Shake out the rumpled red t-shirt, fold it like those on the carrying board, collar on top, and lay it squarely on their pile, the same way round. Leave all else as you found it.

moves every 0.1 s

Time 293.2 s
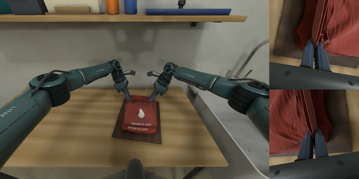C538 R524608365458590487510519598006e585549308 L493608368539590479490481402005e438545313 E500538

hold
hold
hold
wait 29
R500501500500500500505 L500501501500500500510
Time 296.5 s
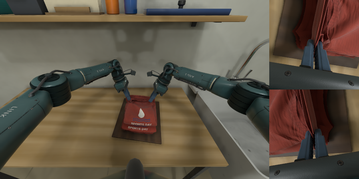C538 R523608365458590487510519598006e585549308 L493608368539590479490481402005e438545313 E500538

R500501501501500500506 L500501501501500500507
R501500502502500500500 L500500502502500500500
R501500502502500500506 L500500503502500500506
R500500503502500500500 L501500503502500500500
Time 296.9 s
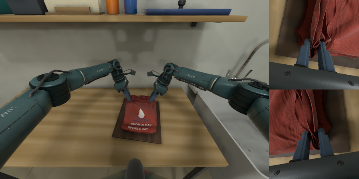C538 R524608366458590489510516598018e586549308 L493608369539590481490484402019e438545313 E500538

R500501503502500499507 L501501503502500500509
R500500504 L500500504
R500500504502500500500 L500500504502501500500
R500500506503500500500 L501500505503501499500
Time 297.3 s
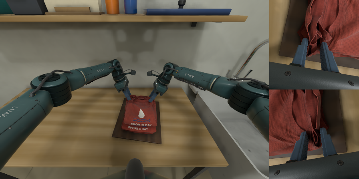C538 R524608367458591492510513599025e585549308 L494608370539591483489487402025e439545313 E500538

R501500507505500500500 L501500507505500499500
R501500509506500499500 L501500510506499499500
R502500511506500499500 L501500511506500500500
R501500512505500499500 L501500512505500500500
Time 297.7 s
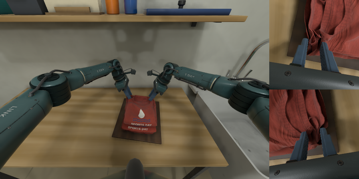C538 R524608371459591499510505599025e585549308 L494608375539591491489495401025e438545313 E500538

R501500512505500500500 L501500512505500499500
R501500511506500500500 L501500511506500499500
R501500510506501499500 L501500510506500500500
R501500508506501499500 L501500508506500500500
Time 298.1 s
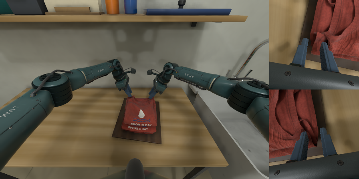C538 R525608376460591507511497599025e585549308 L495608379540592498489503401025e439545313 E500538

R501499506505500500500 L501499506505500499500
R501496502504500500500 L500496502504500499500
R499491499503500500500 L500491500503500500500
R499485497503500499500 L499485497503500500500
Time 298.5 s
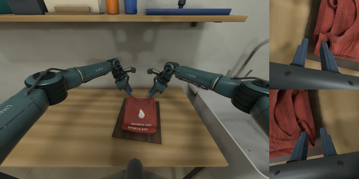C538 R525605377460591512511491599025e587547308 L495605380541591504489509401025e436544313 E500538

R500480496 L499480496
R500478495502500500500 L500478495502500499500e485483499
R499479495502500500500 L501479495502500500500
R500483496502500500500 L499483496502500500500
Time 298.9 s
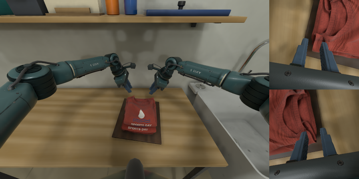C538 R524597375461591516511488599025e590543306 L495597378541591507489512401025e430538313 E500538

R500488497502499500500 L500489497502500500500
R500494499 L499495499
L500498500
hold
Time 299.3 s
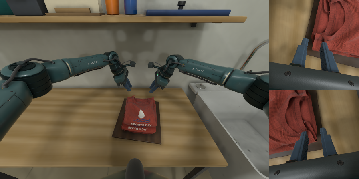C538 R525595374461591517510486599025e592542306 L494595378541591508490514401025e428536312 E500538

hold
R499502498502500501500 L502501497502501498500
R498503494504500501500 L503503493504501497500
R496505489505500501500 L504506488504500497500
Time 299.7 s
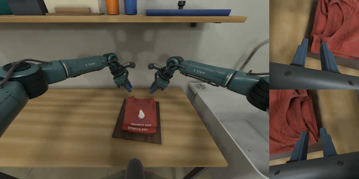C538 R524596373460589520510483598025e594542305 L495596376544589511489517402025e425536311 E500538

R494507485504500502500 L506507484504500497500
R493509483504499502500e512501493 L507509482504500497500
R494510484504499502500 L506510483504501497500
R495510488505500502500 L505510486504501497500
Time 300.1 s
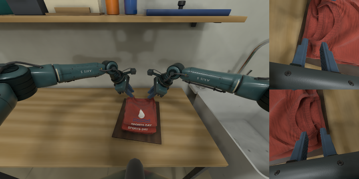C538 R521599366457587525510477597025e599543302 L498599368548586516489524403025e418536309 E500538

R496511491504500502500 L504510490503501498500
R498511495 L502511495502500499500
R499511498 L501513498
R499512500 L500513499
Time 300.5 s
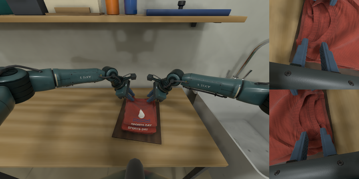C538 R520604364456585528510474596025e601545300 L499604366549585518490526404025e415538309 E500538

R499513500 L500512499
R500510500 L501509500
R500507500 L501507500
R501504501 L500504502
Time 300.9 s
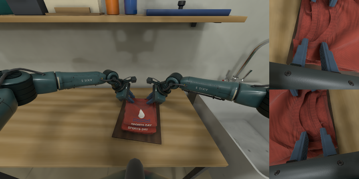C538 R520608364456585528510474596025e600547301 L499608366549585518490526404025e416540309 E500538

R502501503 L499501503
R503500505 L498500505
R503500506 L498500507
R504500507 L498500508
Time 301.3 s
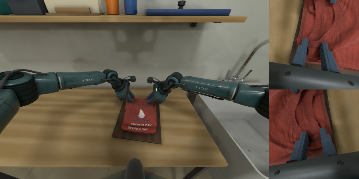C538 R521608366456586528510474596025e600548301 L498608369549585518490526404025e417541309 E500538

R504500507 L498500507
R503500505 L498500505
R502500504 L498500504
hold
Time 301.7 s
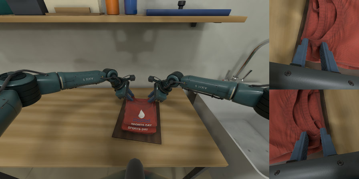C538 R523608368456586528510474596025e599548301 L497608371549585518490526404025e418542309 E500538

hold
hold
R501500501 L499500502
R502500503 L498500504
R503499505501500500500 L497500506499500499500
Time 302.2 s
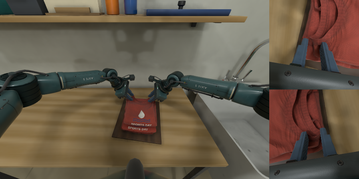C538 R523608369456585528510474596025e599548301 L497608372549585518490526404025e418542309 E500538

R504499506 L497500507
R505500507 L497500507
R504500507500499501500 L498500508
R504500508 L498500509501500500500
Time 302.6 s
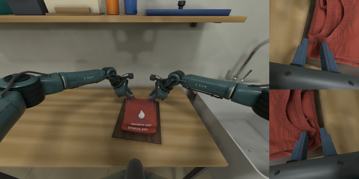C538 R525608372456585528510473596025e599549301 L496608375550585517490526404025e419544310 E500538

R504499508501500500500 L498500509
R503499509502500499500 L498499509501500500500
R503498509 L498498509502500500500
R503498507502500500500 L499498508502500500500
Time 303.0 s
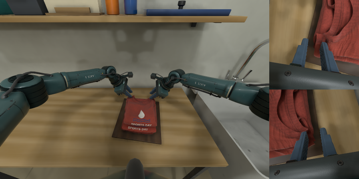C538 R526607376456585530509472595025e597549302 L495607379550585520490528404025e421545310 E500538

R503497504 L499497506
R503494501 L498494501501500500500
R503490498 L497489497
R502484493 L496484493
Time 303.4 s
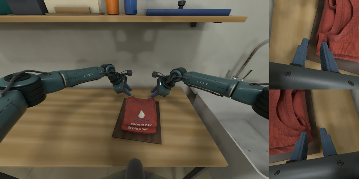C538 R528604376456584531510471595025e598548301 L494604379550584520490529405025e420543310 E500538

R502479490 L496479491e488483497
R502475488 L495475489
R501474487 L496474488
R501475488 L496476489
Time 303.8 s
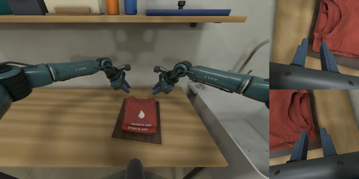C538 R528594371456584531510470595025e603543299 L492594374550584521490529405025e415536308 E500538

R501478489e508485495 L496478490
R501483492500500500500e506488496 L497483492
R500488494 L498488495
L500495498
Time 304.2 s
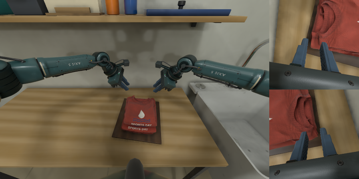C538 R529587368456584531510470595025e605538297 L491587372550584521490529405025e411532307 E500538

hold
L500500500
R500500500
R501499499500500500508 L499500499500500500508
R503498495 L496498495500499500500
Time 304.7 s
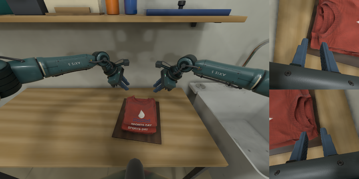C538 R529587367456584531510470595030e606538297 L491587371550584520490529405030e411532306 E500538

R506497491500499499511 L491497489500498500512
R508495486 L487495484500498501500
R509494483500499499509 L485495481500499501509
R511493481500499499500 L483494479500499501500
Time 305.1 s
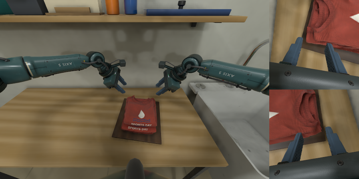C538 R532585362456585531508470595050e610537293 L486585365548585522492529405050e404529302 E500538

R512493479500498499509 L481493477500498501509
R513492476 L479492474
R513492475499499500509 L478492472500499500509e474492478
R514491475499499499500 L477492471500498501500
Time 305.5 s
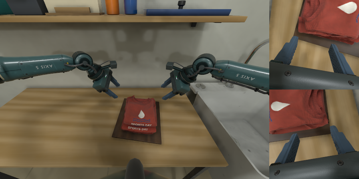C538 R537582352456585530506470595067e617536286 L477582355547585523494530405068e393526294 E500538

R515491474500498499509 L477491471500498501508
R515492474 L477492471
R515492474499499499508 L476492471499499501509
R514491474499499499500 L477492471499498501500
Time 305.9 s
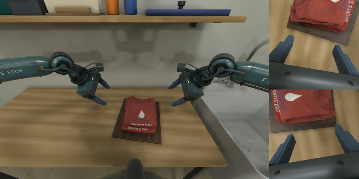C538 R544578341457586529504470595084e624536276 L467578342546586524496529405084e382525282 E500538

R514491475500499499509 L478491472500498501509
R514492476500498499500 L479492474
R512493478499498499509 L480493476500499501509
R511494480 L482494478499498501500
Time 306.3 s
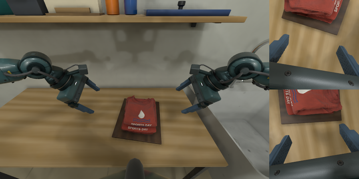C538 R549574331458586528502470595101e629535266 L458575331544586526498530405102e374527269 E500538

R510494482500499499508 L484494480499498501508
R509495485 L487496483
R507496489500499500500 L489497487500499500500
R503498493499499500500 L494498493500499500500
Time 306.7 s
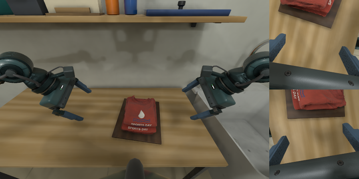C538 R553572324458586527500470595109e631536259 L452572323543586527500530404110e370529260 E500538

hold
L500500500
hold
hold
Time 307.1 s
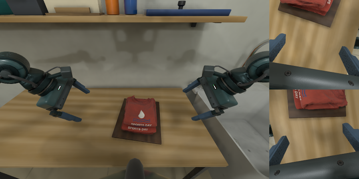C538 R553572323458587526500471596109e631536259 L451572323543586527500529404110e369530259 E500538

hold
hold
hold
hold
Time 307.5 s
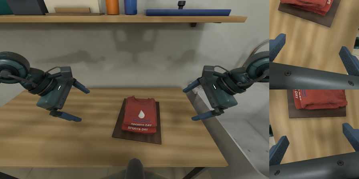C538 R553572323458587526500471596109e632536259 L451572323543586527500529404110e369530260 E500538

hold
hold
hold
hold
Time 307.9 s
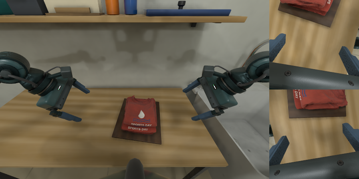C538 R553572323458587526500471596109e632536259 L451572323543586527500529404110e369530260 E500538

done
